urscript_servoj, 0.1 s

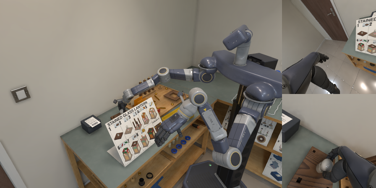R joints 31 81 -112 32 65 -65 88, 657 -467 91, 0 0 -100, 29 -96 0, 38, tips 15 19 125, 24 72 125, 7 72 125, -10 42 56, -22 42 51. L joints 28 69 -32 98 36 -116 25, 535 210 362, 0 0 -100, -100 0 0, 96, tips 15 12 123, 21 -106 124, 4 -106 125, -13 -107 122, -28 -104 102. Torso joints 579. Base. Camera 800 796 963, -21 -84 -49, -96 26 -4
servoj([0.5454, 1.4203, -1.9594, 0.5537, 1.1346, -1.1310, 1.5426]) # right
rq_move(154) # right
set_thumb([0.015, 0.019, 0.125]) # right
set_index([0.024, 0.072, 0.125]) # right
set_middle([0.007, 0.072, 0.125]) # right
set_ring([-0.010, 0.042, 0.056]) # right
set_little([-0.022, 0.042, 0.051]) # right
servoj([0.4836, 1.1995, -0.5505, 1.7142, 0.6231, -2.0166, 0.4322]) # left
rq_move(0) # left
set_thumb([0.015, 0.012, 0.123]) # left
set_index([0.021, -0.106, 0.124]) # left
set_middle([0.004, -0.106, 0.125]) # left
set_ring([-0.013, -0.107, 0.122]) # left
set_little([-0.028, -0.104, 0.102]) # left
set_torso([0.579])
set_base([0.000, 0.000, 0.0000])

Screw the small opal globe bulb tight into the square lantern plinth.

servoj([0.6279, 1.4340, -1.9580, 0.6672, 1.1083, -1.0387, 1.4529]) # right
rq_move(145) # right
set_thumb([0.015, 0.017, 0.125]) # right
set_index([0.024, 0.075, 0.125]) # right
set_middle([0.007, 0.075, 0.125]) # right
set_ring([-0.009, 0.042, 0.056]) # right
servoj([0.4831, 1.1997, -0.5506, 1.7150, 0.6230, -2.0174, 0.4331]) # left
set_base([0.000, 0.000, -0.0003])
